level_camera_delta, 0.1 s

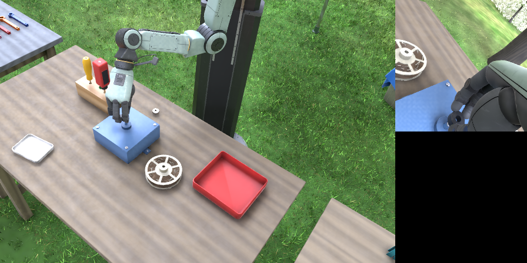R -192 891 875, -3 100 -4, -18 -4 -98, 19, tips 19 37 149, 31 75 150, 8 75 149, -14 51 67. Camera 1021, 6 74 67, 100 -7 0

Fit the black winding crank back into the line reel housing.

R501514501498500502485t501510497i499493498m500496498r500500500
